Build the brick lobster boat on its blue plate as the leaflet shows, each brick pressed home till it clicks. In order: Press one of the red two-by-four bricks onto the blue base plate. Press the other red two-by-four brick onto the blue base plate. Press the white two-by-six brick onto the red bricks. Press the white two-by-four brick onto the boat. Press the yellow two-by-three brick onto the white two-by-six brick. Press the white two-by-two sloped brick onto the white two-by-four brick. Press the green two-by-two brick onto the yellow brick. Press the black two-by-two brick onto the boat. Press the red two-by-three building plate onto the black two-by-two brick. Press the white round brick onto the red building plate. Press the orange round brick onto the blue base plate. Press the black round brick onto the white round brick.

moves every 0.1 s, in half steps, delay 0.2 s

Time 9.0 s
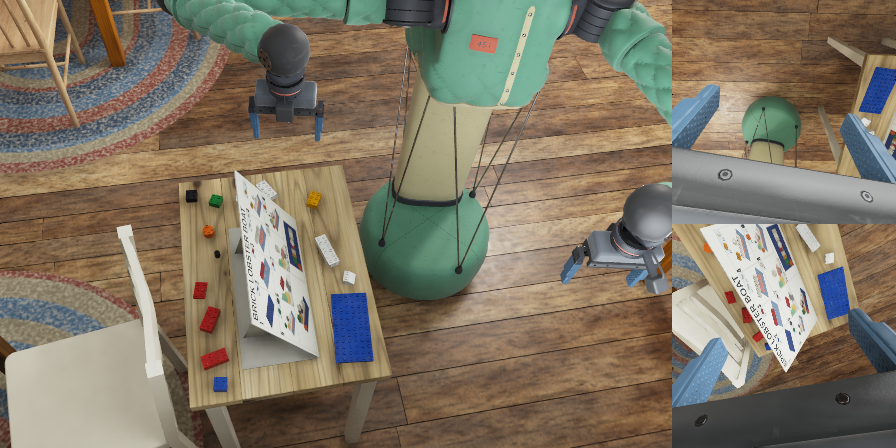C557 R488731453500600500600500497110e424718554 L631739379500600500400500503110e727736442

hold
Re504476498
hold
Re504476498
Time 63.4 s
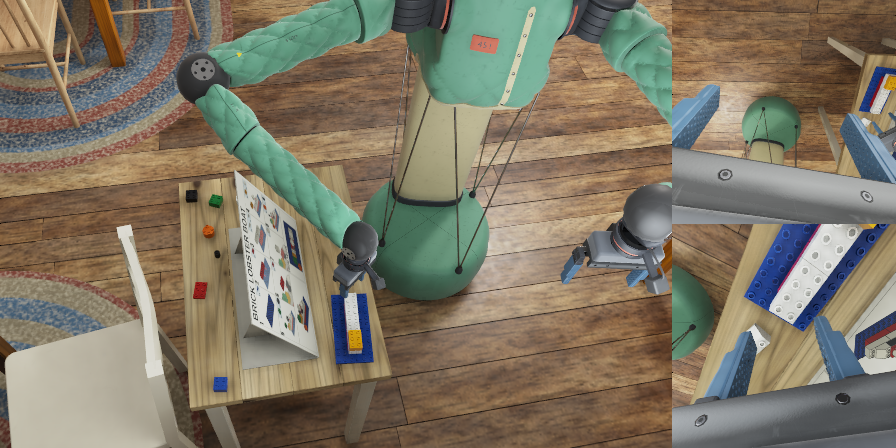C557 R527844430500600500440500420053e439740507 L631739378500600500400500503110e727735442

R499540548501458502500
R499540532501468502500
R501532518502480499500
R502522508502490499500
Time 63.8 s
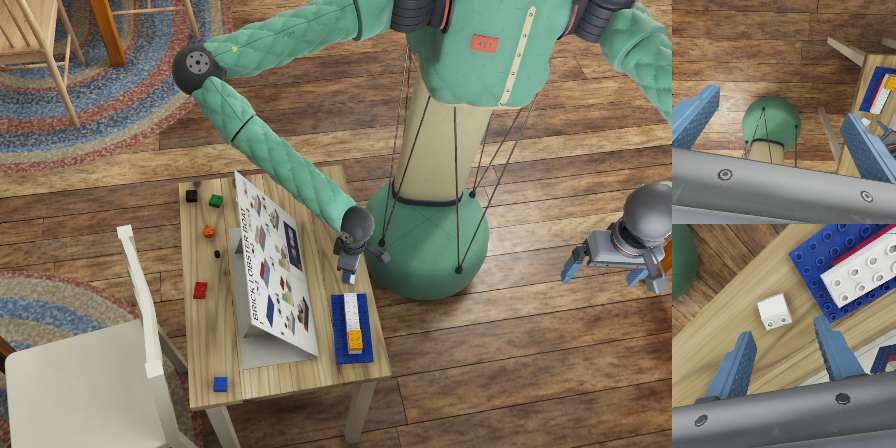C557 R526851443500600500474500403053e436741513 L631739379500600500400500503110e727735442

R502510504
hold
R503496501
R503496501
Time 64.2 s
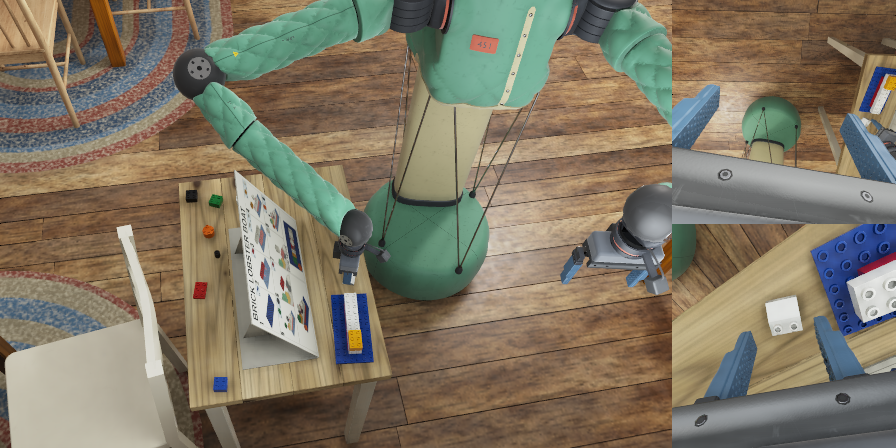C557 R526857445500600501484501401053e436743512 L630739378500600500400500503110e727735442

hold
hold
R501512502
R501528502
R501536502
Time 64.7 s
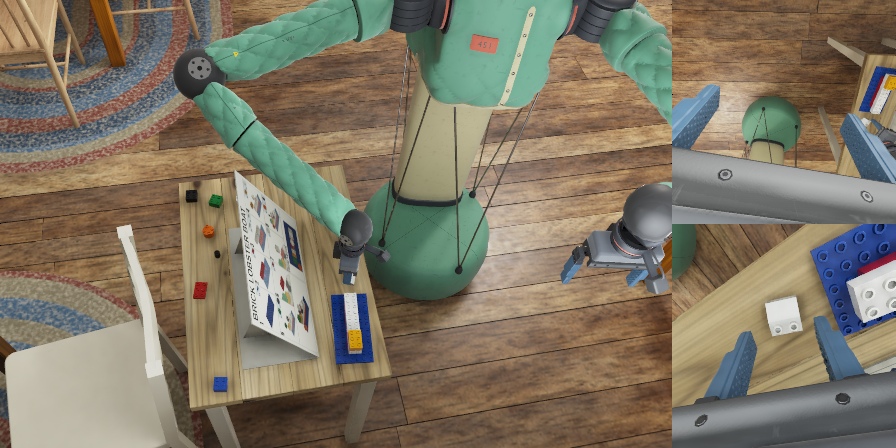C557 R526857445500600501484501401053e436744512 L631739379500600500400500503110e727735442

R501532502498500501460
R501520502498500501460
R501508502500500500460
R501500502500500500468
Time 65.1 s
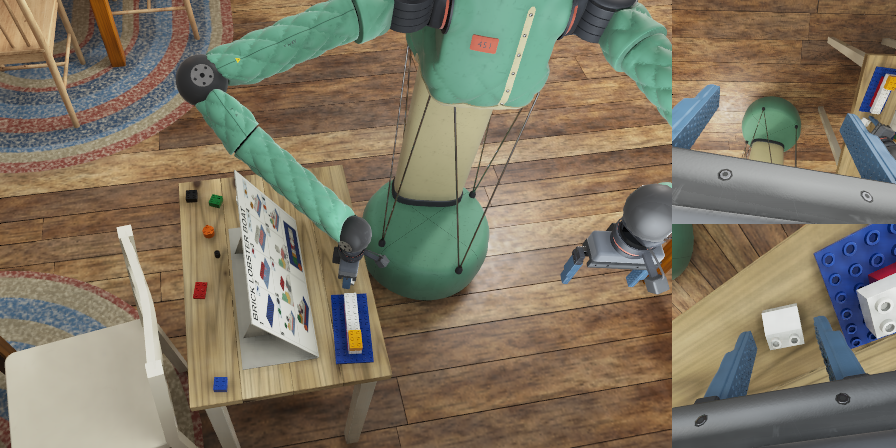C557 R526864445500600500484500401053e437746511 L630739378500600500400500503110e727735442

hold
hold
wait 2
R502486504500498500500
R501472502500494500500e502490495
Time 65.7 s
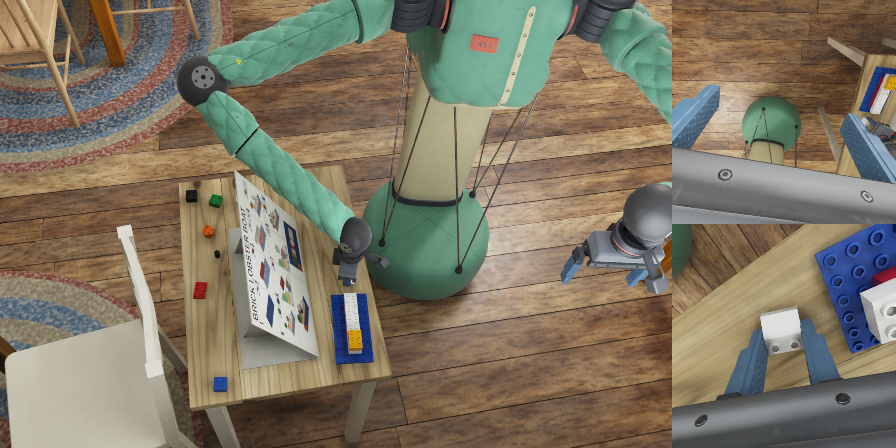C557 R526865445500600500484500401030e438747510 L631739379500600500400500503110e727735442

R502458499500476500500e502480492
R503454496500456500500e501476493
R503454489500444500500e503478489
R504454482500438500500e508478482
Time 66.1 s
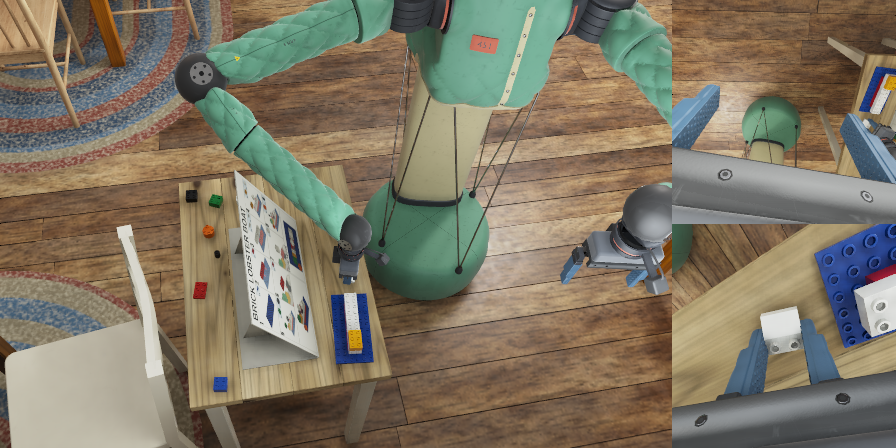C557 R526860445500600500492500400030e437744511 L630739378500600500400500503110e727735442

R504458478500434500500
R503462476500432500500
R504468473500434500500
R504470470501434502500e515482469
